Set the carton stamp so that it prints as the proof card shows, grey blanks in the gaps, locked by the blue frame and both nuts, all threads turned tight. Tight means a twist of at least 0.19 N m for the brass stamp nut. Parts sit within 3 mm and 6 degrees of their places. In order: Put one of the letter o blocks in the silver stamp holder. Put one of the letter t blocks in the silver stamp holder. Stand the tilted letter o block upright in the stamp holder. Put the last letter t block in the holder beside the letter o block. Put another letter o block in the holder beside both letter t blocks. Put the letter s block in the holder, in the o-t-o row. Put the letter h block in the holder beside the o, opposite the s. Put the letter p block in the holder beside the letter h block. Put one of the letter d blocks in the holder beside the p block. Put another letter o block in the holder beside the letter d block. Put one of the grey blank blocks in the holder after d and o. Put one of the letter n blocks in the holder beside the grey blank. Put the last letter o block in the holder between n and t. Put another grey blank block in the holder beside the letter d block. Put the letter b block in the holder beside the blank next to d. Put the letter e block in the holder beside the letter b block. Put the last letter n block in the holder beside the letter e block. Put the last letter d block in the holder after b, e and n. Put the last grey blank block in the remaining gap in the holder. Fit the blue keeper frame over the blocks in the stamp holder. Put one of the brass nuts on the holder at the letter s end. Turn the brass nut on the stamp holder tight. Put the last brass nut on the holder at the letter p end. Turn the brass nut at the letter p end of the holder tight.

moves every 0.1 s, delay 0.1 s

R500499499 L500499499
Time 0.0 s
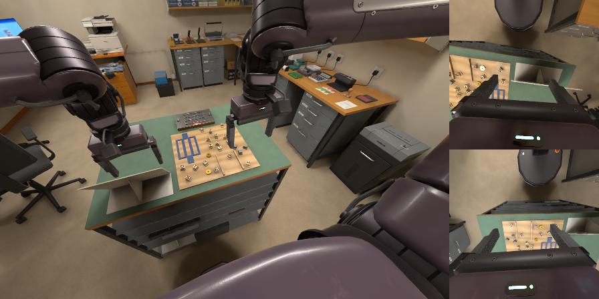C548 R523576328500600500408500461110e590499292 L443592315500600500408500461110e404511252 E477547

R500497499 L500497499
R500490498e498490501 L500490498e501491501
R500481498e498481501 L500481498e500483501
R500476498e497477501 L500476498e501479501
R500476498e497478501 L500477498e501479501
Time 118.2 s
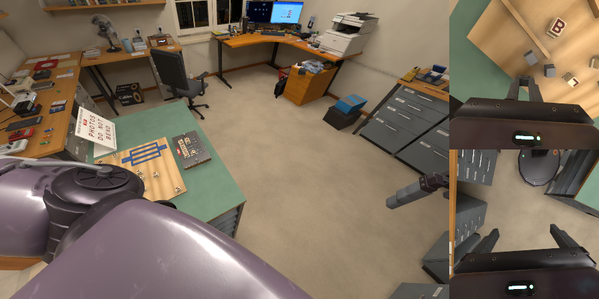C550 R597575268500600500418500558110e604498192 L405663300500600500534500594018e392525270 E535550

L500500499
hold
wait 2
L500488499
L500475500500499500500e507484483
L504469505500494500500e508484482
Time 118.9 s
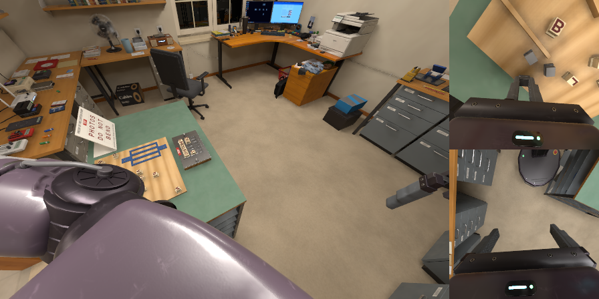C550 R597575268500600500418500558110e604498192 L405659300500600500533500594018e394521266 E535550

L510471515500487500500e505490489
L520481532500475500500e497507507
L528493548500463500500e489524526
L531499556500457499500e488533538
L531499558500456499500e492537544
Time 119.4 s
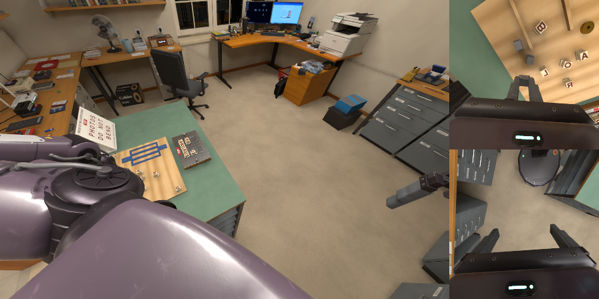C550 R597575268500600500418500558110e603498193 L415649317500600500489500599018e391527274 E535550

L532499557500455500500
L532498556500455500500
L533497556501455500500
L533498556501456500500
L532498556500455500500
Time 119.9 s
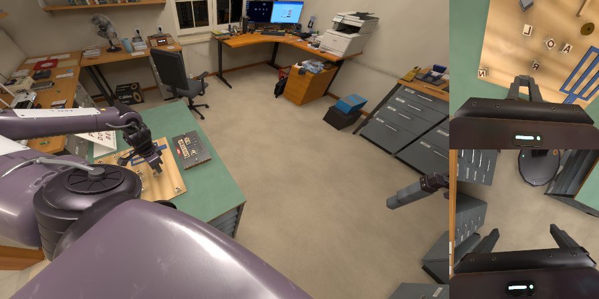C550 R597575268500600500418500558110e604498192 L433649349500600500418500558018e394545299 E535550

L532498556500455500500
L532498556501456500500
L531499554501457500500
L527499547500462500500
L523500537500469500500e537514531
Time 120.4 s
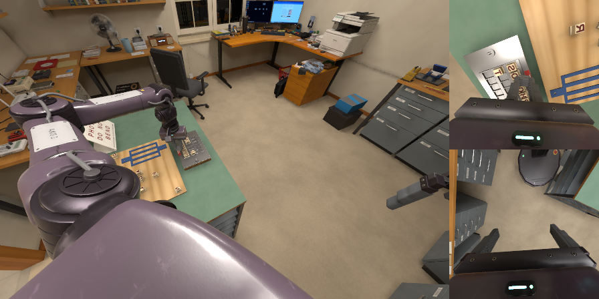C550 R597575268500600500418500558110e603498191 L450648379500600499402500479018e412561322 E535550

L514504524501480500500
L506507512502490501500
L501506502501496500500
L500501499
hold
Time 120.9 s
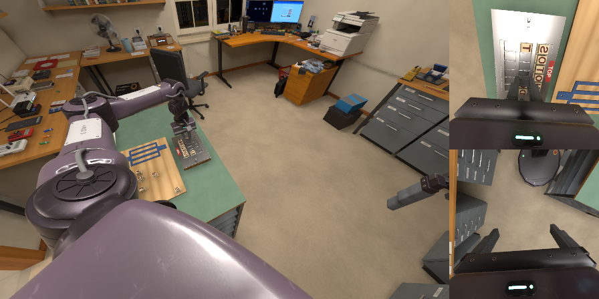C550 R597575267500600500418500558110e603498191 L455651389500600500411500454018e419563327 E535550

hold
hold
hold
L501503498
L501507498
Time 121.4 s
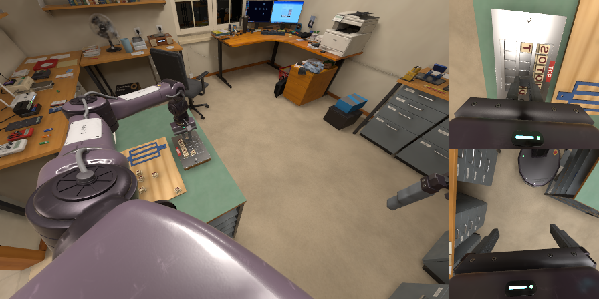C550 R597575267500600500418500558110e603498191 L455651389500600500411500454018e419563328 E535550

L501509498
L501508498
L500506499
L500504499
L500503498
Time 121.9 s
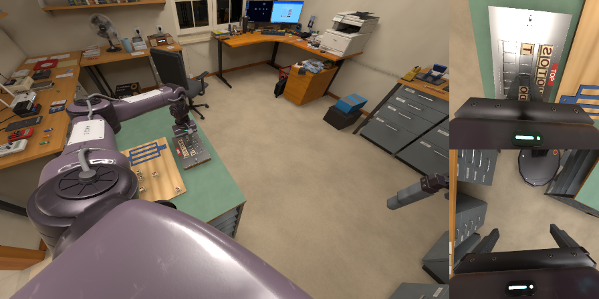C550 R597575267500600500418500558110e603498191 L455656389500600500411500454018e420564328 E535550

L500502498
hold
hold
L500502499
L500503499500500500510
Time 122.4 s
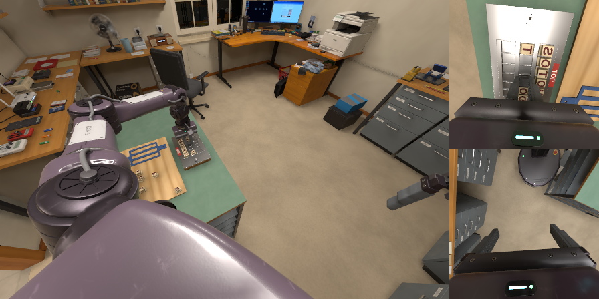C550 R597575267500600500418500558110e603498191 L455657389500600500411500454018e420565328 E535550

L501502498500500500508
hold
hold
hold
hold
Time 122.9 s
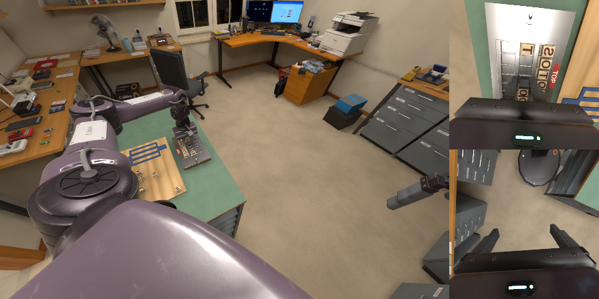C550 R597575267500600500418500558110e603498191 L456658389500600500411500454026e421565328 E535550

L500496499
L500484499
L500472497500502500500
L499471488500512501500
L498478479500524501500
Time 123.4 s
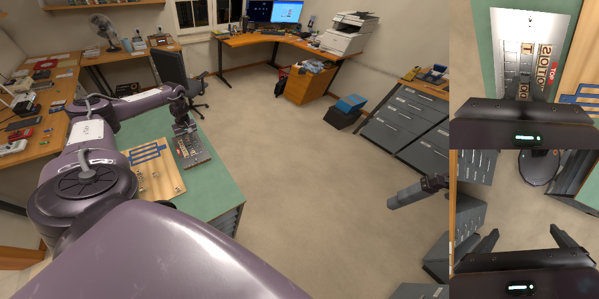C550 R597575267500600500418500558110e603498191 L456651388500600500410500457026e418562327 E535550

L498489469500538500500
L498499462500547500500
L497503458500551500500
L498503458500552500500
L498504458500552500500
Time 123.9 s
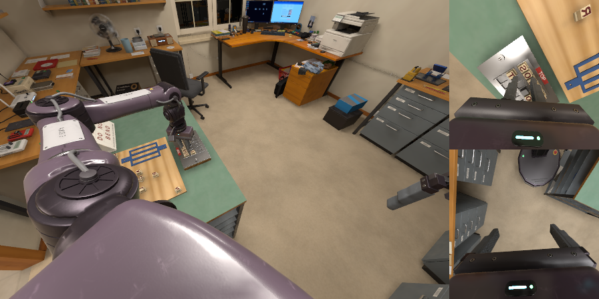C550 R597575268500600500418500558110e603498191 L454648370500600500407500536026e406557317 E535550

L498504458500552500500
L498503458500552500500
L498503458500552501500
L498503458500552501500
L497504459499552500500e489493484
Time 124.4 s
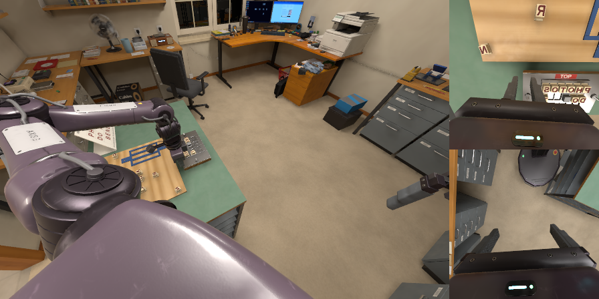C550 R597575268500600500418500558110e603498192 L453650350500600501469499595026e399551309 E535550

L497504459499552500500e491492484
L498503461500550500500e493490486
L498504464500544500500
L499504472500535500500
L499508482500522500500
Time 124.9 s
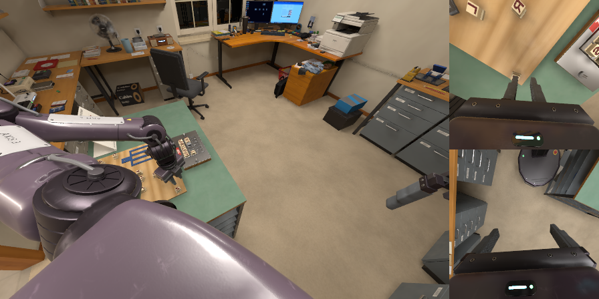C550 R597575268500600500418500558110e604498192 L452652329500600500559500581026e394546300 E535550

L499511491500511500500
L500507496500504500500
hold
L500500499
hold
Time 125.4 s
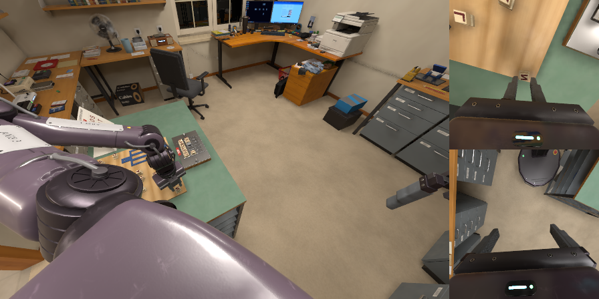C550 R597575268500600500418500558110e603498192 L452656324500600500575500566026e394545300 E535550

L500500499
L500506499
L499513499
L499515499
L500512499
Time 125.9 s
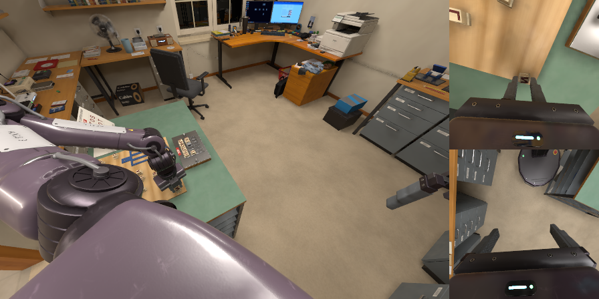C550 R597575268500600500418500558110e603498192 L451661324500600500575500566026e395547302 E535550

L500506499
hold
L500499498
L500499498500500500487
hold
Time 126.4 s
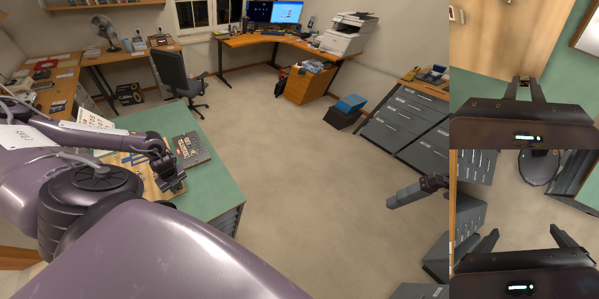C550 R597575268500600500418500558110e603498192 L451663324500600500575500566026e396547303 E535550

hold
hold
hold
hold
L500489499500500500492
L500479499
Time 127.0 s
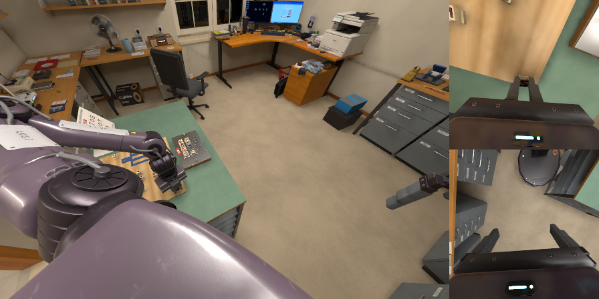C550 R597575268500600500418500558110e603498192 L451661324500600500575500566018e396547302 E535550

L500472502
L502470508500501500500
L504478526500503500500
L505490544500505500500
L506496554500507500500
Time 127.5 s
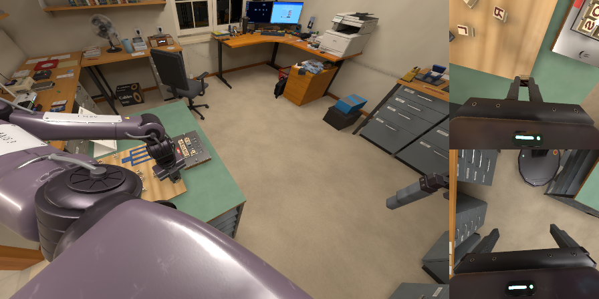C550 R597575268500600500418500558110e604498193 L452650333500600500577500564018e394545300 E535550

L506498557500507501500
L506498558501507501500
L506497557501507500500
L506497554501507500500
L506497552501506500500
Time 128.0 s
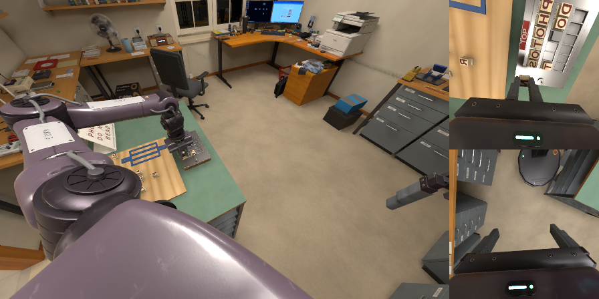C550 R597575268500600500418500558110e603498191 L456649367500600499585500552018e406558317 E535550

L505499545501505500500e528512526
L504501536501504501500
L503504523501503501500
L500507508
L499505501
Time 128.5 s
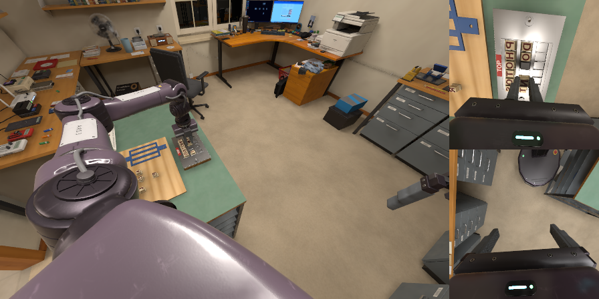C551 R597575267500600500418500558110e603498191 L458650384500600499589501546018e416562326 E535550

hold
hold
hold
hold
L500504499
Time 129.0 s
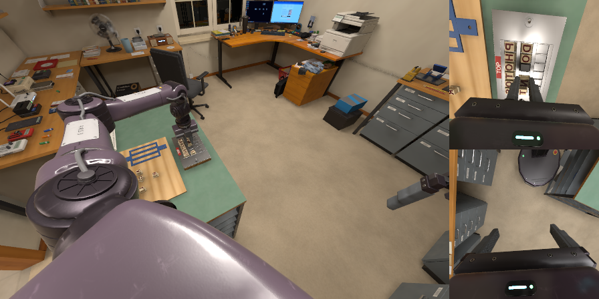C550 R597575268500600500418500558110e603498191 L458651385500600500589500546018e417562326 E535550

L500508498
L500509498
L500508499
L500506499
L501505498
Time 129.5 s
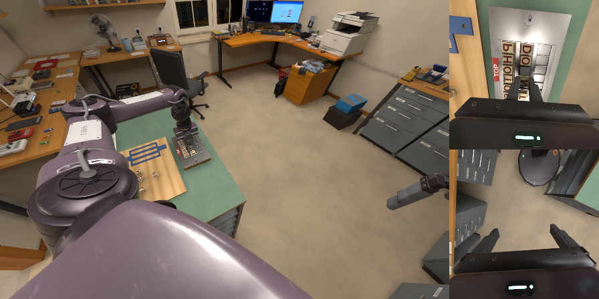C550 R597575267500600500418500558110e603498191 L458656385500600500589500546018e418564327 E535550

L501503498
L500501499
L500500499
hold
hold
hold
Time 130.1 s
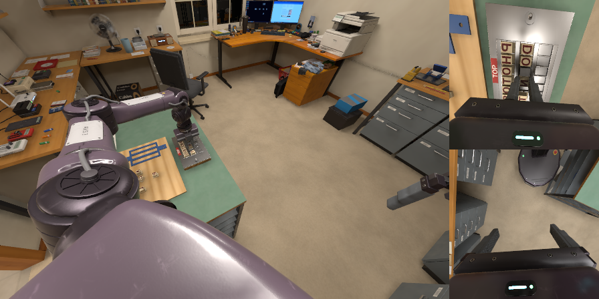C550 R597575267500600500418500558110e603498191 L458657385500600500589500546018e418564327 E535550

L500500499
L500502499500500500510
L500502499500500500508
hold
hold
L500497498
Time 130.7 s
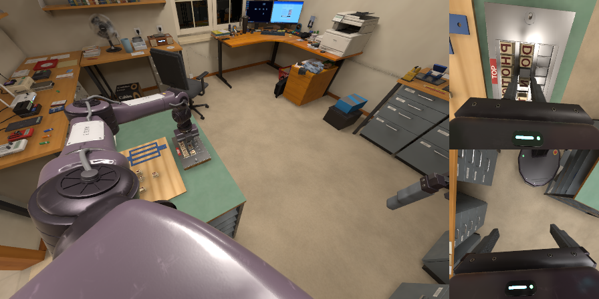C550 R597575268500600500418500558110e603498191 L458658385500600499589500546026e419565327 E535550

L500485498
L499474497501499500500
L492472490501495500500
L481477481500490500500
L468488471500483500500
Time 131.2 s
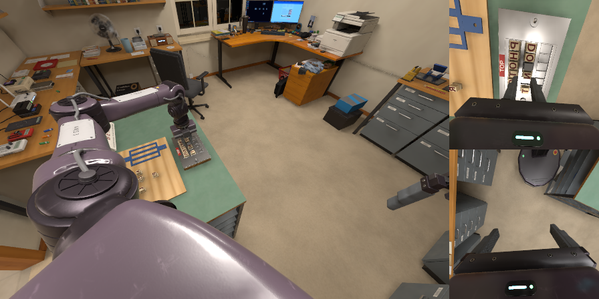C550 R597575267500600500418500558110e603498191 L455649382500600500586500551026e415561325 E535550

L458500462500477499500
L453505458500475499500
L453505457500474500500
L454505457500474500500
L455505457499474500500e481478461
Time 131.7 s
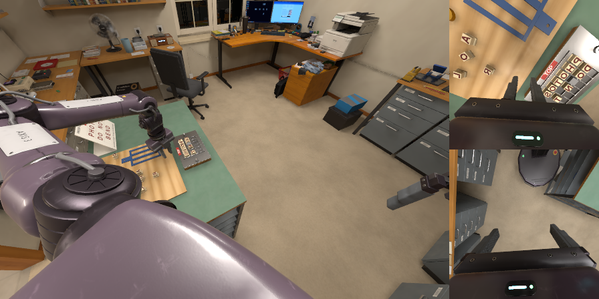C550 R597575268500600500418500558110e604498191 L432649362500600501556500583026e398550306 E535550

L455505459499475500500
L456505461500476499500
L461505465500479500500
L470506472500484500500
L483509483500490500500
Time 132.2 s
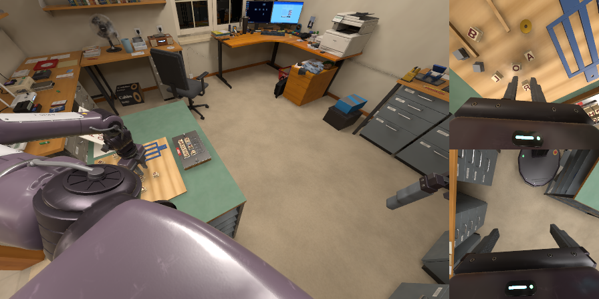C550 R597575268500600500418500558110e604498192 L407653341500600500512500599026e390537284 E535550

L493510492500495500500
L498507497
hold
hold
hold
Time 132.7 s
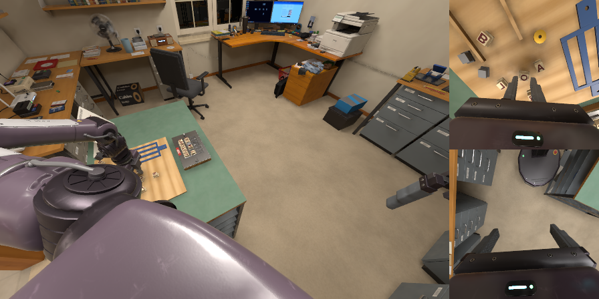C550 R597575268500600500418500558110e604498192 L405656338500600500508500600026e390537284 E535550

L500505499500501500500
L500513499
L500515499500501500500
L500511499
L500505499
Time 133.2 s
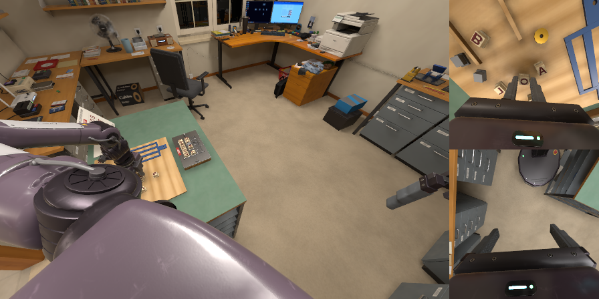C550 R597575268500600500418500558110e604498192 L405662338500600500509500600026e391539287 E535550

L501501498
hold
L500499498500500500487
hold
hold
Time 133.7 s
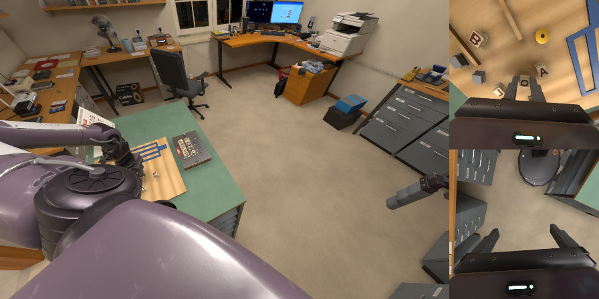C550 R597575268500600500418500558110e604498192 L405663338500600500509500600026e391539288 E535550

hold
hold
hold
hold
hold
L500488499501500500492
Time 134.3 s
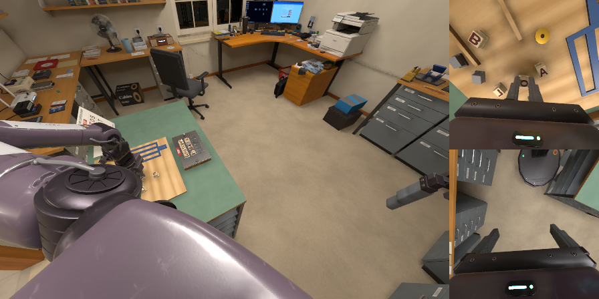C550 R597575268500600500418500558110e604498192 L405663338500600500509500600018e391539288 E535550

L501476500e497495485
L506470502500503500500
L514470508500507500500
L528480520500515501500
L542492531500522501500
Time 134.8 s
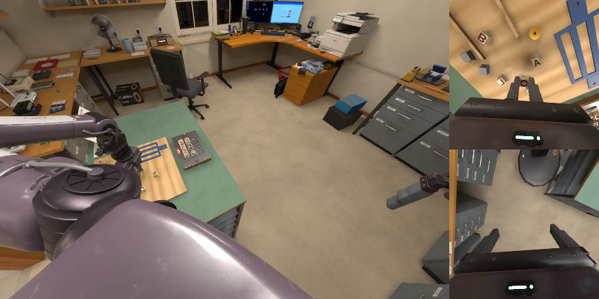C550 R598575268500600500418500558110e604498192 L409650342500600501517499599018e391537286 E535550

L549498536499525500500
L550498538500526500500
L551498537500526500500
L551497535500526500500
L550497535501526500500
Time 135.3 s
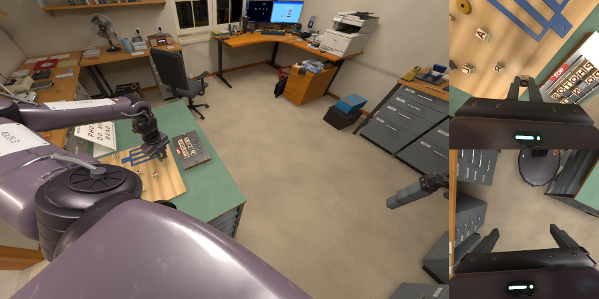C550 R597575268500600500418500558110e604498191 L434649360500600499557500582018e397547304 E535550

L548497534501525500500
L542499530501522500500
L534500524501517500500e530515528
L521504514500511500500
L510507507501506500500
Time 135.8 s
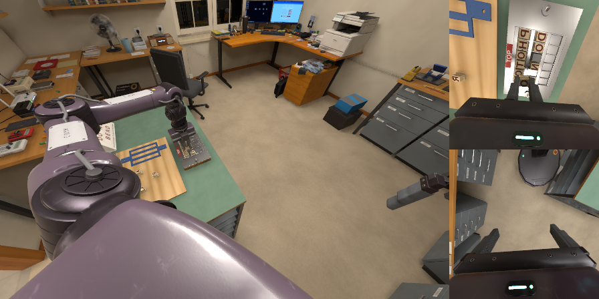C550 R597575267500600500418500558110e603498191 L459649378500600500587500549018e414561324 E535550

L503506501
hold
L500499498
hold
hold
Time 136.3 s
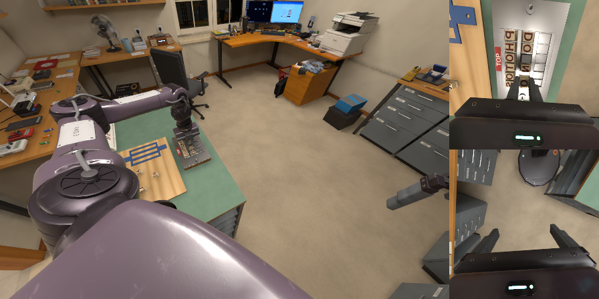C550 R597575267500600500418500558110e603498191 L460651380500600500589500546018e415562325 E535550

hold
hold
hold
L500503498
L500508498
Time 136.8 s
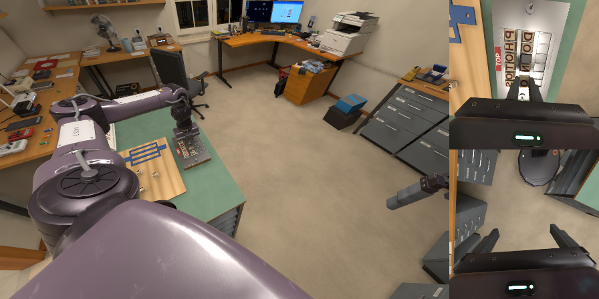C550 R597575267500600500418500558110e603498191 L460652379500600500589500546018e415562325 E535550

L500509499
L500508499
L500506498500499500500
L500505498
L501503499
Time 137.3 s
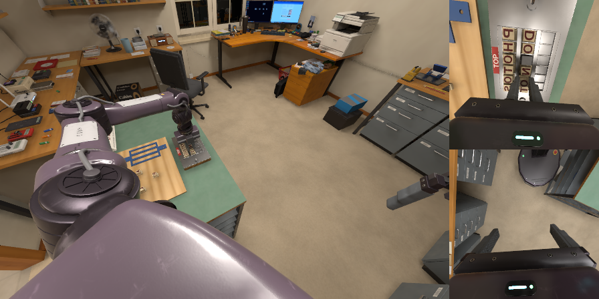C550 R597575267500600500418500558110e603498191 L460656379500600500589500547018e415563325 E535550

L500502499
hold
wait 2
L500500498
L500502498500500500510
L500502498500500500508
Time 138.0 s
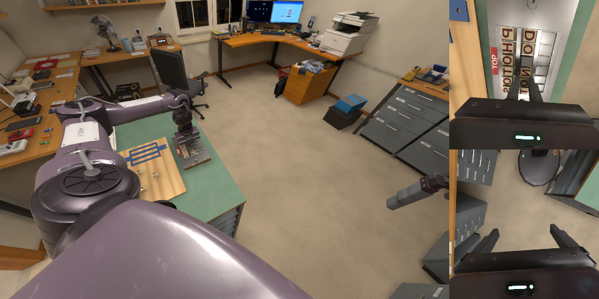C550 R597575267500600500418500558110e603498191 L460658379500600500588500547018e416564325 E535550

hold
hold
L501496499
L501485499
L499473497500498500500
